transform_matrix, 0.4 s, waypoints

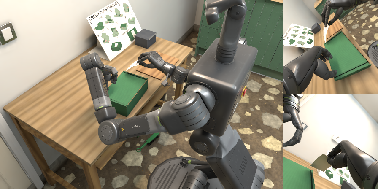R 437 -129 1017, 91 3 -42, 42 2 91, 0, tips 15 40 124, 21 51 126, 4 52 126, -12 47 121, -28 49 109. L 486 67 977, 0 2 -100, -12 99 2, 46, tips 15 -17 124, 21 -77 125, 4 -77 125, -13 -79 122, -28 -81 109. Base. Camera -131 748 1767, 39 -61 -69, -84 -53 0
right matrix: -0.036 0.424 0.905 0.437 0.999 0.016 0.033 -0.129 0.000 0.906 -0.424 1.017; gripper: 0.000; thumb: 0.015 0.040 0.124; index: 0.021 0.051 0.126; middle: 0.004 0.052 0.126; ring: -0.012 0.047 0.121; little: -0.028 0.049 0.109
left matrix: -0.993 -0.122 -0.003 0.486 -0.122 0.992 0.024 0.067 0.000 0.024 -1.000 0.977; gripper: 0.046; thumb: 0.015 -0.017 0.124; index: 0.021 -0.077 0.125; middle: 0.004 -0.077 0.125; ring: -0.013 -0.079 0.122; little: -0.028 -0.081 0.109
base: 0.000 0.000 0.000

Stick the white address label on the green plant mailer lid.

right matrix: -0.052 0.424 0.904 0.413 0.999 0.023 0.047 -0.031 -0.001 0.905 -0.424 1.016; thumb: 0.017 0.052 0.119; index: 0.020 0.041 0.123; middle: 0.004 0.048 0.124; ring: -0.013 0.047 0.120
left matrix: -0.992 -0.122 -0.004 0.486 -0.122 0.992 0.025 0.068 0.001 0.025 -1.000 0.977; thumb: 0.015 -0.016 0.124; ring: -0.013 -0.078 0.122
